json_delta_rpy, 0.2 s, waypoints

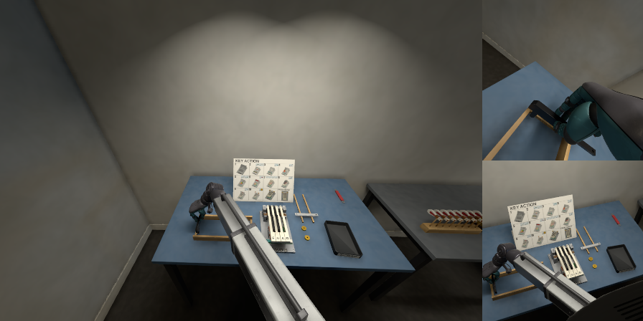R 598 425 106, -2 -3 -100, -1 100 -3, 7, tips 15 36 122, 24 58 122, 6 58 123, -8 28 67, -16 30 59. Base. Camera 43 175 872, 83 2 -56, 3 -100 0

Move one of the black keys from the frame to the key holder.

{"arm": {"position": {"x": 0.6, "y": -0.1, "z": -21.9}, "grip": 0.00, "thumb": {"thumb_x": 1.2, "thumb_y": 11.8, "thumb_z": -4.1}, "index": {"index_x": -0.9, "index_y": -5.0, "index_z": -1.1}, "middle": {"middle_x": -0.4, "middle_y": -5.8, "middle_z": -2.7}, "ring": {"ring_x": -0.4, "ring_y": 0.0, "ring_z": -3.1}, "little": {"little_x": 0.7, "little_y": 0.5, "little_z": 1.6}}, "base": {"forward": 0.1, "left": -0.4, "turn_left": 0.0}}
